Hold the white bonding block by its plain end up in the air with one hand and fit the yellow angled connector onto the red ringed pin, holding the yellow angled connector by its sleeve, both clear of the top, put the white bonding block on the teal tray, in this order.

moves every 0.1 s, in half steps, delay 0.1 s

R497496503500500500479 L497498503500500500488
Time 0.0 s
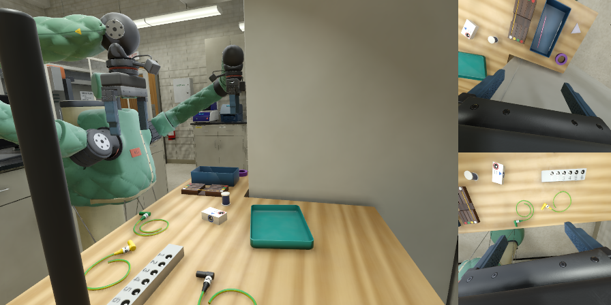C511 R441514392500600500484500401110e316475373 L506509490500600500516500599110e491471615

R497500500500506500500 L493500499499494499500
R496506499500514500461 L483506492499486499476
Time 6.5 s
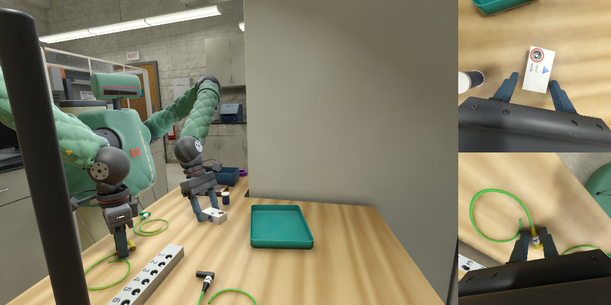C511 R432586376500600500441500581024e331453384 L482585418527594479438500421062e475476543

hold
L500498500500500500460
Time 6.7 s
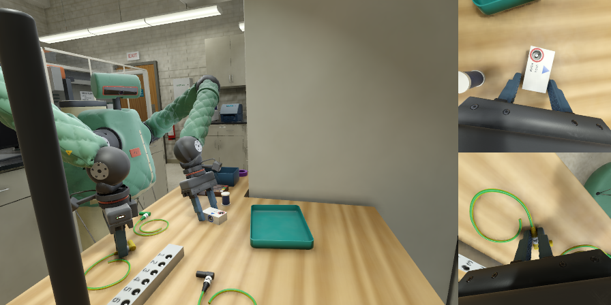C511 R432586376500600500441500581013e331453384 L482585418527594479438500421041e475476543

hold
R499496501 L500496503
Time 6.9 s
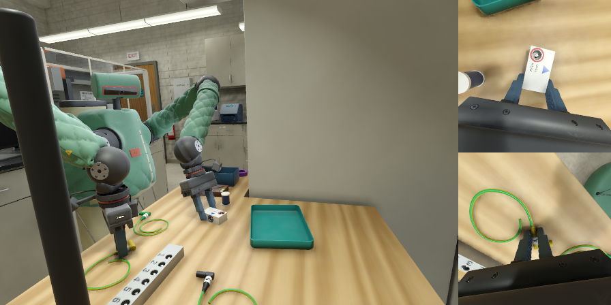C511 R432586376500600500441500581013e331453384 L482585417527594479438500421039e475476543

R500484503 L500486503
R500470503 L499470501
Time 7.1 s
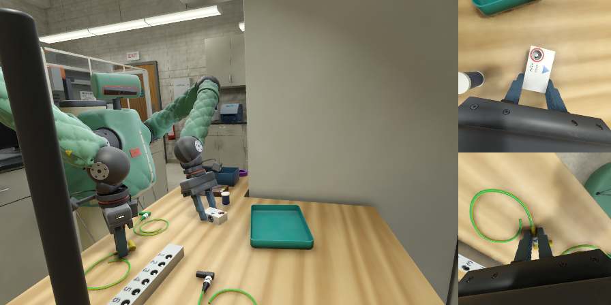C511 R432585376500600500441500581012e331453384 L482584417527594479438500421039e475476543

R497452503 L497450503
R497438503500498500500 L496436504
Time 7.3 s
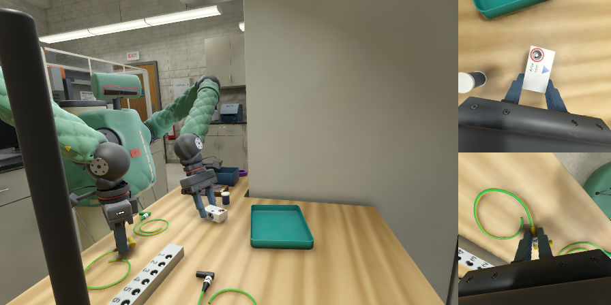C511 R432582376500600500441500581012e330452385 L482581417527594479438500421039e475475544

R502428507503492497500 L484432502497502506500
R506426508504486493500 L470430496495506514500
